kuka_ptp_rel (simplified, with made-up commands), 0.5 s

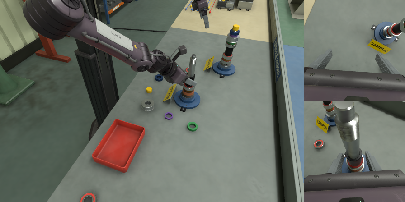R joints 59 44 -117 96 9 -12 -115, 463 -43 944, 46 61 -64, 80 -60 0, 55. L joints -18 -1 9 122 49 -83 -29, 380 365 1020, 30 17 -94, 50 -87 0, 110. Torso joints 945. Base. Camera 648 -691 1477, -35 61 -71, 88 48 -1

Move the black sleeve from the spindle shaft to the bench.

R: PTP_REL {A1 0.06, A2 -0.31, A3 0.15, A4 -0.42, A5 -0.39, A6 0.18, A7 0.43}
R: GRIP(0.4)
L: PTP_REL {A1 0.16, A2 0.05, A3 0.02, A4 -0.18, A5 -0.02, A6 -0.05, A7 0.03}
